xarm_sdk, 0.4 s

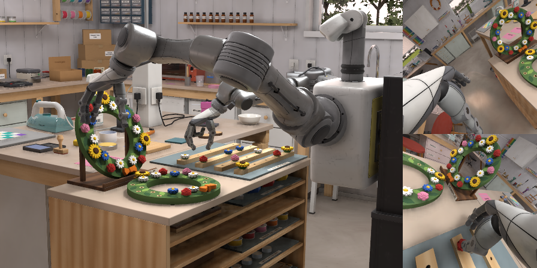R 677 -182 948, 1 0 -100, 83 56 1, 35, tips 14 25 134, 26 77 135, 7 77 135, -11 44 71. L 523 497 1152, 0 0 -100, -100 0 0, 104, tips 9 10 133, 25 -112 135, 6 -113 135, -11 -113 131. Base. Camera -546 1704 1421, 53 -82 -19, -84 -54 1
right.set_servo_cartesian([677.0, -181.6, 948.0, 179.5, 0.1, 124.3])
right.set_gripper_position(291)
right.move_thumb(14.3, 25.0, 134.3)
right.move_index(25.9, 76.8, 135.2)
right.move_middle(6.8, 76.5, 135.0)
right.move_ring(-10.6, 43.5, 71.0)
left.set_servo_cartesian([523.0, 497.1, 1152.1, 179.9, -0.1, -90.0])
left.set_gripper_position(850)
left.move_thumb(8.8, 9.9, 133.1)
left.move_index(24.9, -112.5, 134.8)
left.move_middle(6.5, -112.6, 135.3)
left.move_ring(-11.3, -113.2, 131.3)
base.move(0.0, 0.0, 0.0)

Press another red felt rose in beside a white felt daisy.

right.set_servo_cartesian([676.9, -201.8, 940.7, 179.8, 0.1, 123.0])
right.set_gripper_position(290)
right.move_thumb(14.4, 25.1, 134.4)
right.move_index(25.9, 76.9, 134.7)
right.move_middle(6.8, 75.9, 134.6)
right.move_ring(-10.7, 43.0, 71.4)
left.set_servo_cartesian([523.5, 497.3, 1151.6, 179.9, 0.0, -90.0])
base.move(-0.1, 0.1, 0.0)
